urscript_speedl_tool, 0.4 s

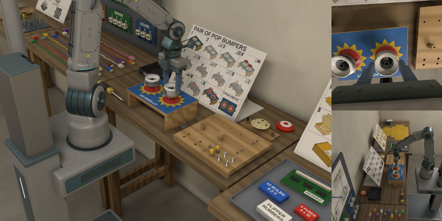R 32 696 1304, 1 100 -1, 65 -1 -76, 58. Base. Camera 821, 1 53 85, 100 -1 0

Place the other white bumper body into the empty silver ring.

speedl(in_tool([0.000, 0.000, 0.024, 0.00, 0.00, 0.00]), a=5)
rq_move(127)
set_base([0.000, 0.000, 0.000])
